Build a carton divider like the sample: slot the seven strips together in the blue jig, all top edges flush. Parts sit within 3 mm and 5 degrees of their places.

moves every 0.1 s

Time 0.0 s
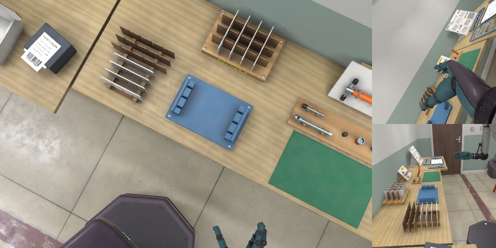C582 R534778221496491600600503504096t515488623i521606624m504606625r487607622l472604602e513698161

R499500500
hold
Ri501500500r500489501l500498501
Ri502500500m501500500r500458494l502476507
Ri502500500m502500500r502437467l506446496
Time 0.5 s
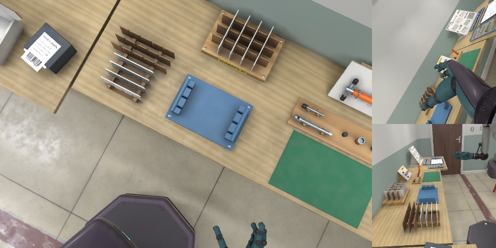C582 R534778221496491600600503504096t515488623i523605624m505606625r487576620l473588608e513699161

Rm502500500r503450448l507439468
Rl505462455
Rl501489465
Rl500501487
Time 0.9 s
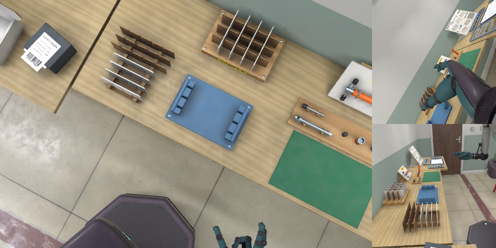C582 R534778221496491600600503504096t515488623i523606624m506606625r490539571l478538564e513699161

Rt500501500i500499500m500499500r500501495l500502494
R497499504499499499500t500512501i500485501m500488500
R495499511498498498500
R489499524496496497500t500514501i501487500m500488500
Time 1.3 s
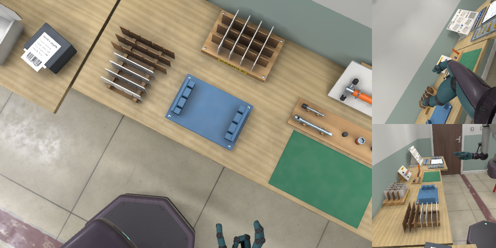C582 R533778223495493600600502505080t515499624i523591625m506595625r490540566l479539560e513698161

R484500537494494496500t500512500i501489500m500488500
R479500549492491495500t500513500i500488500m500488500
R475500558490490493500t500512500i500488500m500488500
R473500563490489493500t500511500i500488500m500488500
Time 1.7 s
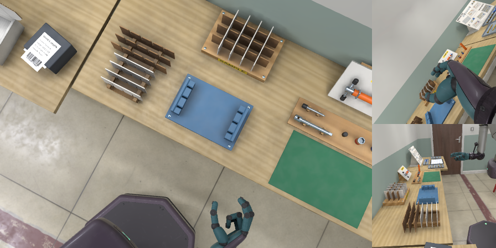C582 R527778237486501599599497514053t515512624i524579625m506582625r490540566l479539560e513696170

R471500565489489493500t500510500i500488500m500488500
R472500565489488493500t500509500i500488500m500488500
R472500565489488492500t500510500i500495500m500488500
R472500564489489492500t500510500i500494500m500495500
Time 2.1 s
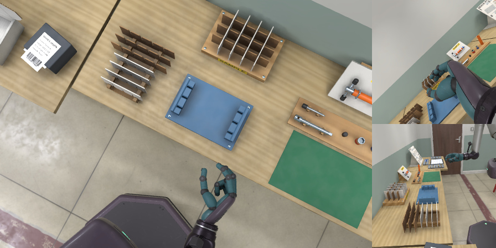C582 R516779262472516595595491530025t515526625i524565625m506565626r490540566l479539560e510692184

R472500565489489493500t500504500m500494500
R471500565489489493500t500504500
R471500565489489493500t500503499i500498499m500497499
R471501565489489492500t501512497i499494498m500495498r500500498l500500498
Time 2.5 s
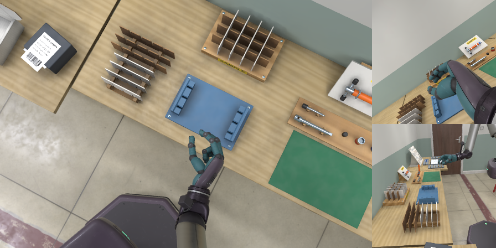C582 R508780281463529588590488542016t515531624i524561625m506561625r490540566l479539560e504689196

R472501564489489492500t500504499i500498499m500498499r500500499l500500499
R472502565489489492500t500507498i499497499m500496499r500500498l501500498
R472502565489489493500t499495501i500503501m500502501r500500501l501500501
R472504565489489493500
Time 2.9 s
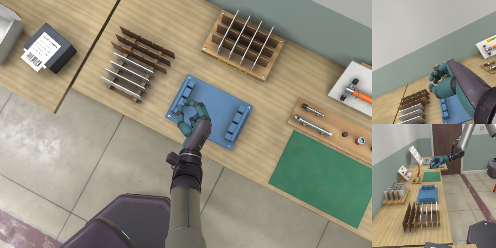C582 R497782306454545577582487556008t515536623i523559625m506559625r490540565l479539559e499688207

R472505564489489493500t500495502
R472507564489488492500t500498501
R472508564489489492500
R472511564489489492500e490517542
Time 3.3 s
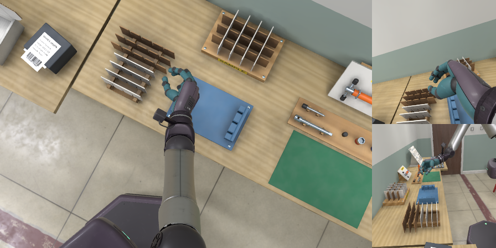C582 R487785328449558563572488569013t515532624i523560625m506561625r490540566l479539560e497691219

R473514564489489493500e490522543
R474517563489489493500e493528544
R475521561489489492500
R476526559490489492500
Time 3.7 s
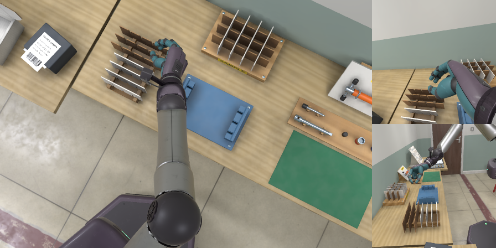C582 R477792349447570548561492579013t515532624i523560625m506561625r490540566l479539560e494700233

R477533556490489492500
R480539550490490493500
R483542542490490493500
R488538532492492494500
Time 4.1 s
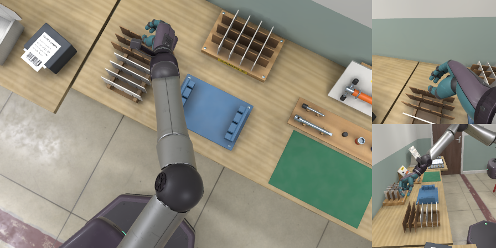C582 R470805366447579532550498587013t515532624i523560625m506561625r490540566l479539560e496718247

R492530523494494495500
R496519514
R497511508499498498500
R498505503
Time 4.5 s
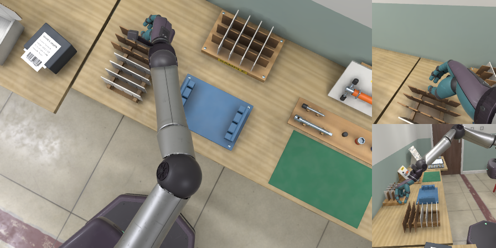C582 R468812371449582526546500589013t515532624i523560625m506561625r490540566l479539560e496730253

hold
hold
R501499499500500500500
hold
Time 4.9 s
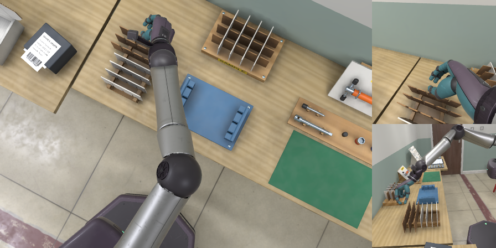C582 R468813371449582526545500589013t515532624i523560625m506561625r490540566l479539560e496731254

hold
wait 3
R499498498
R499498497
hold
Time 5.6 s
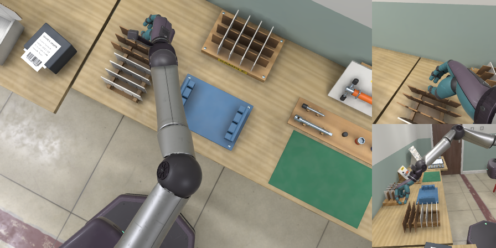C582 R468812371449582526545500589013t515532624i523560625m506561625r490540566l479539560e496731254

R500498498
hold
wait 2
R500506497
R499514495
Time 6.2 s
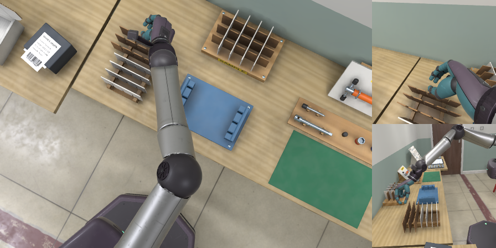C582 R468813371449582526545500589013t515532624i523560625m506561625r490540566l479539560e496731254

R499522494500501500500
R498524494
R498520494
R498513495
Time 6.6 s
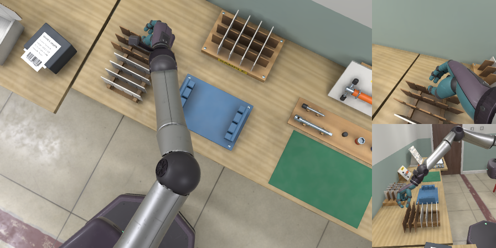C582 R468820369449582526546500589013t515532624i523560625m506561625r490540566l479539560e495733255

R499506497
hold
hold
hold
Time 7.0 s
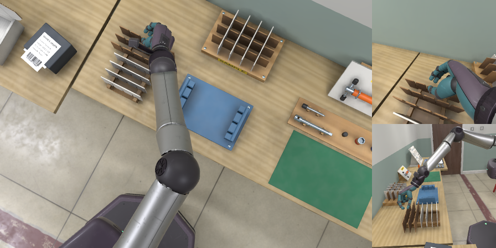C582 R468822369449582527546500589013t515532624i523560625m506561625r490540566l479539560e495734255

R500504499
R500509499
R500513499
R500514499
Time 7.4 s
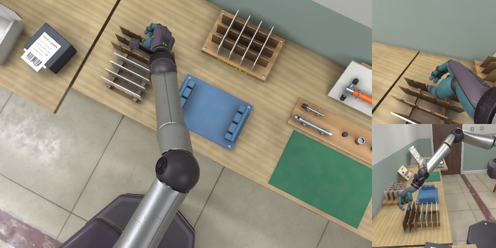C582 R468825369449582527546500589013t515532624i523560625m506561625r490540566l479539560e495736256

R500514499
R500512499
R500508499
hold
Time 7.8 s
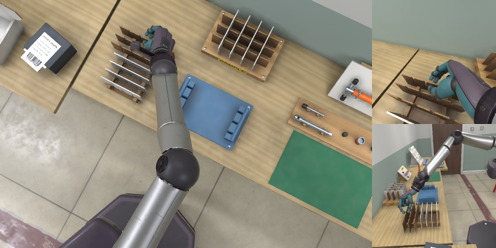C582 R468829369449582526546500589013t515532624i523560625m506561625r490540566l479539560e495739257

hold
hold
Rt500505500i500496500m500495500
hold
Rt500505500i500496500m500495500
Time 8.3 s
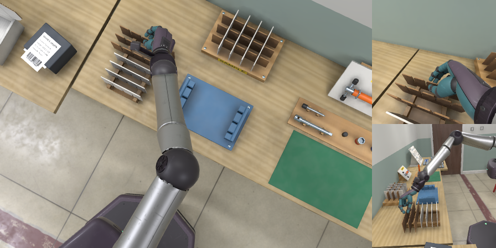C582 R468830369449582527546500589006t515536624i523557625m506556625r490540566l479539560e495739257

Rt500505500i500496500m500495500
Rt500504500i500496500m500495500
Rt500505500i500495500
Rt500503499i500499500m500499499
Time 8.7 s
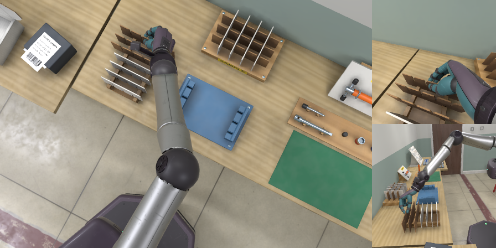C582 R468830369449582527546500589000t515538625i524554626m506553626r490540566l479539560e495739257

Rt500505498m500498498r500500498l500500499
Rr500500497l500500498
Rl500500497
R500498498r500501498
R500493498
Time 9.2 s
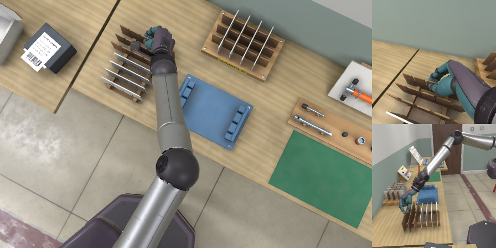C582 R468830369449582526546500589000t515539624i524555626m506554625r490540563l479540557e495739257

R500485499
R500473499
R501462498
R506451493
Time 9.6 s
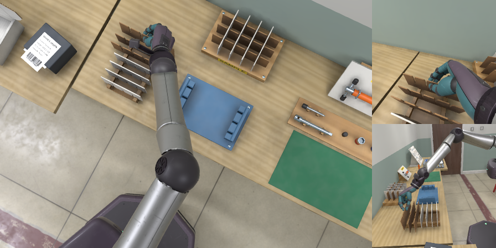C582 R468823369449582527546500589000t515539624i524555626m506554625r490541563l479540556e495734256

R514447485499501500500t501504499i499498499r500500499l500500499
R529456472500501500500
R543471459
R553486450501501501500
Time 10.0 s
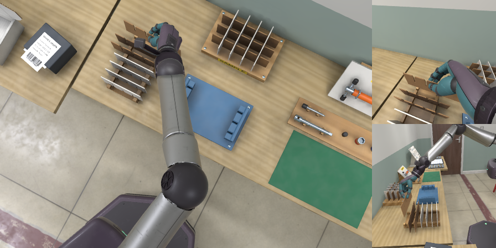C582 R476808362450582527547500588000t515539625i523555625m506553625r490541562l479540556e501722246

R557493447e553497447
R557497445501501502500e553504443
R557498445501501502500e552511440
R557499445501501502500e548516437
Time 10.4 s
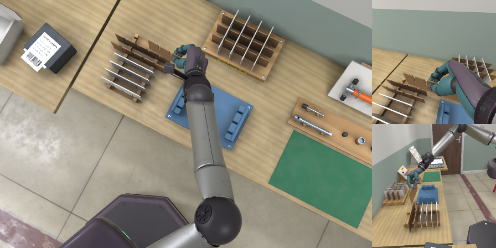C582 R495807344449581529549500587000t515539625i523555625m506553625r490541562l479540556e518721228

R557499446501502501500e544521435
R555501448501501501500e539526435
R552504451501501501500
R543512459
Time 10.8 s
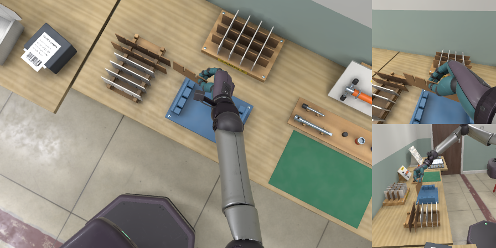C582 R514807327449580531550499586000t515539625i523555625m506553625r490541562l479540556e531728206

R532519469501501501500
R518522481t500504499i500498499m500499500
R508520491
R502515497
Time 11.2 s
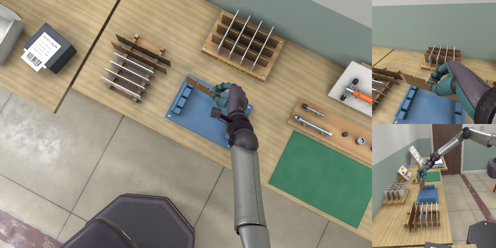C582 R523814319448579532551499586000t515539625i523554625m506554626r490541562l479540556e536737197

R501509499
R500504499
hold
R499500499
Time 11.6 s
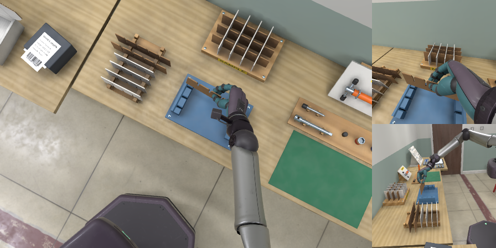C582 R523816319448579532551499586000t515539625i524554625m506554626r490541562l479540556e537738198

hold
hold
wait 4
Rm500497499
hold
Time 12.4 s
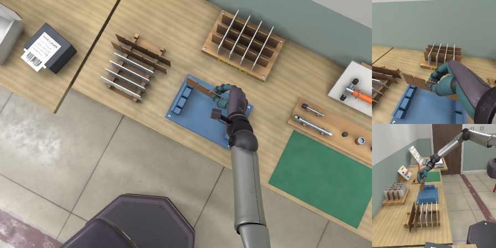C582 R523816319448579532551499586000t515539625i524554625m507554626r490541562l479540556e537738198

hold
R499500500501499500500
R499501500501498499500
R500502499502497498500
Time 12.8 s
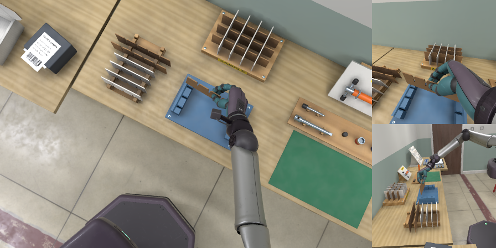C582 R523817319448579532550498587000t515539625i524554625m507554626r490541562l479540556e537739197

R501502499502497497500
R501502499502497498500
R500500499501498498500
R499500499501498499500
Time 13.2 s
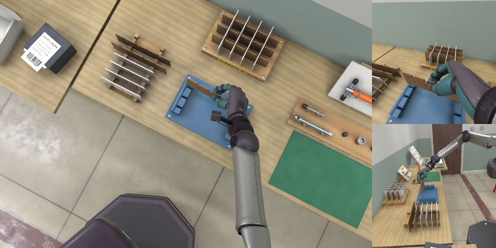C582 R523817319449580531547495588000t515539625i524554625m507554626r490541562l479540556e538742196

R499499499
hold
hold
hold
R499501500
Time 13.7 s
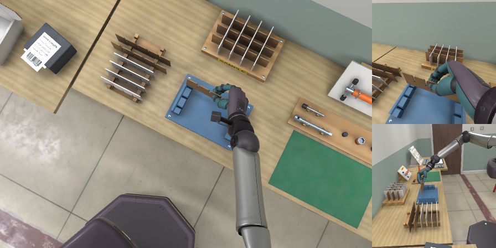C582 R523817319449580531546495589000t515539625i524554625m507554626r490541562l479540556e538743196

R499502500501499499500
R500504500501498499500
R500505499
R500506499
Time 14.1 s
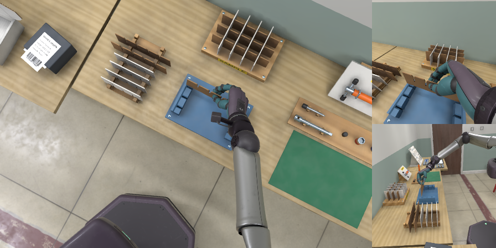C582 R523819319449580531545494589000t515539625i524554625m507554626r490541562l479540556e538746196

R500507499
R501506498
R502505498
R502503498
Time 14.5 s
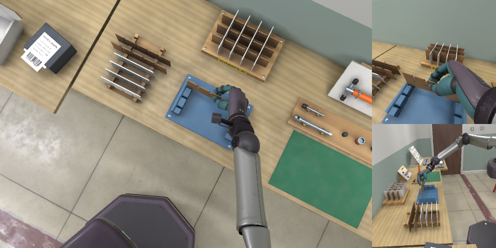C582 R524821319449580531545494589000t515539625i524555625m507553626r490541562l479540556e539748196

hold
R501501499
hold
hold
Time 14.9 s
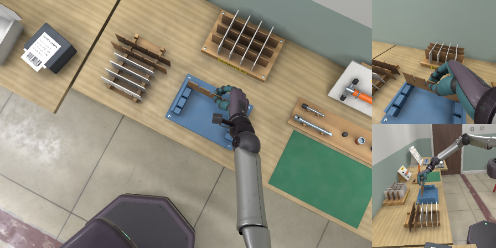C582 R524822319449580531545494589000t515539625i524555625m507553626r490541562l479540556e539749196

hold
R499499498
R499499497500500499500
R499500498500500498500t501504499i500499500
R499501499500500497500
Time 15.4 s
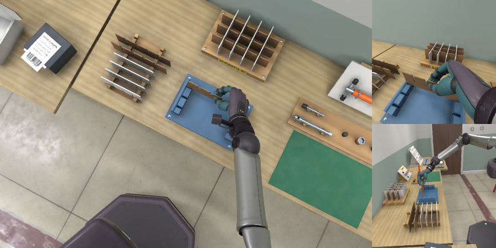C582 R524822318450581531545493589000t515539625i524555625m507554626r490541562l479540556e539748195

R497502500499500497500
R497502500498500496500
R497502500
R498502500499500497500
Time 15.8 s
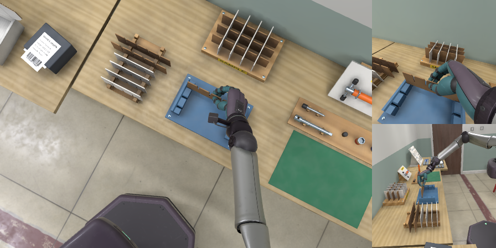C582 R524823318453583530544493589000t516539625i524555626m507554626r490541562l479540556e538744198

hold
hold
hold
R499503499
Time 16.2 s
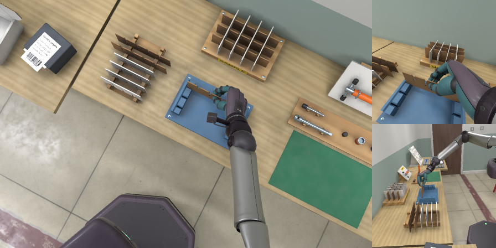C582 R524823319454584530544493589000t516539625i524555626m507554626r490541562l479540556e537743199

R499506499
R499511499
R500512499
R500511499
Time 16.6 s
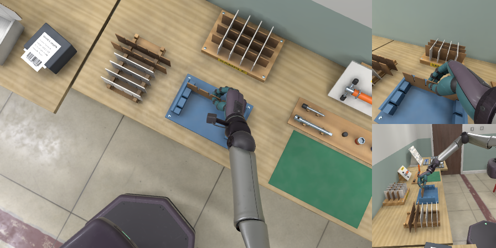C582 R523827319454584529544493589000t516539625i524555626m507554626r490541562l479540556e538745200

R500508499
R499505499
hold
R500501499
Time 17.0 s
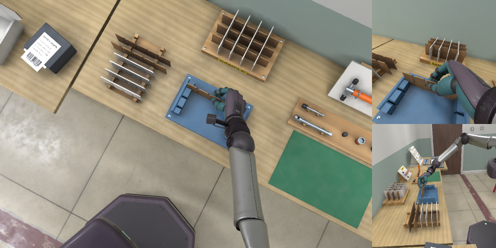C582 R523829319454584530544493589000t516539625i524555626m507554626r490541562l479540556e538747200

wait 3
Rt500503499
Rt500501500i500499500m500499500
Rt500499500i500501500m500501500
Rt500497500i500504500m500503500
R499499499t500495500i500506500m500506500
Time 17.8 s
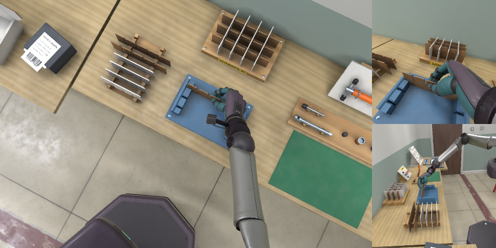C582 R524829319454584530544493589002t516538625i524556626m507554626r490541562l479540556e538747200

Rt500494500m500507500r500500502l500500502
Rt500496500
Rl500499502
Rr500500502l500500502
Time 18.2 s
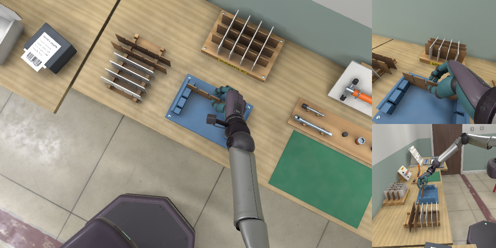C582 R523829319454584530544493589014t516532625i524561626m507562626r490541563l478539557e538747200

hold
R500498499r500500502
R500490499t499500500
R498480500m500499500
R490467506m500499500l501500501
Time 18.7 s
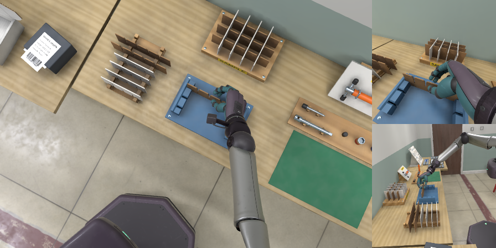C582 R524827319454584530544493589014t515532625i524561626m507562626r491541566l478539559e537745200

R479459514499500501500m500499500
R462464527m500500499
R447476537499500502500
R436489544499500502500
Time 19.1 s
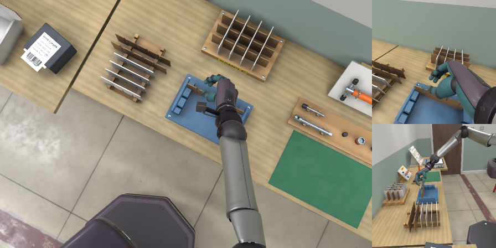C582 R513815326453584529544494589014t515532625i524561626m507561625r491541566l479539560e532731209

R433495548498501502500
R433497548498501502500
R433498548499501502500
R433499548499501502500
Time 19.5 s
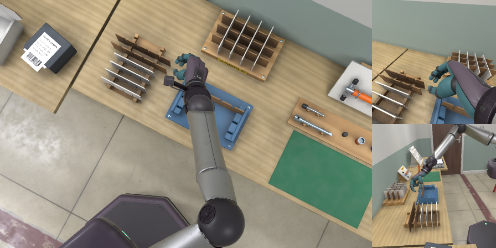C582 R491814343451583527545497589014t515532625i524561626m507561625r491541566l479539560e515722232

R434500547499501502500
R439504544
R447509537499501501500
R462514526
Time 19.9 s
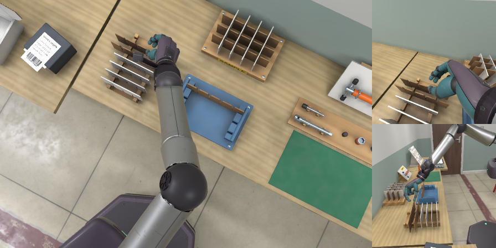C582 R472815357450582526546499589014t515532625i524561626m507561625r491541566l479539560e497721249

R477516515
R490514506
R497509501
hold
